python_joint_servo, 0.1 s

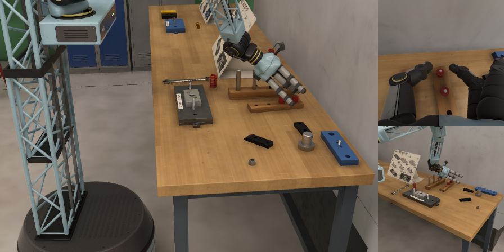R joints 31 67 36 109 16 -46 44, 876 -30 83, 80 -5 -59, -4 -100 3, 40, tips 0 -33 176, 30 122 160, 0 30 178, -30 122 160. Torso joints 678. Base. Camera 517 -1674 775, -2 88 -47, 100 2 -1
arm.servo_j([0.536, 1.164, 0.630, 1.899, 0.273, -0.798, 0.767])
arm.gripper.move(0.040)
arm.move_thumb(0.000, -0.033, 0.176)
arm.move_index(0.030, 0.122, 0.160)
arm.move_middle(0.000, 0.030, 0.178)
arm.move_ring(-0.030, 0.122, 0.160)
torso.move(0.678)
base.move(0.000, 0.000, 0.000)

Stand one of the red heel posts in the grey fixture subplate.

arm.servo_j([0.534, 1.194, 0.624, 1.881, 0.248, -0.800, 0.769])
arm.gripper.move(0.038)
arm.move_thumb(0.000, -0.031, 0.176)
arm.move_index(0.030, 0.125, 0.156)
arm.move_middle(0.000, 0.029, 0.178)
arm.move_ring(-0.030, 0.125, 0.157)
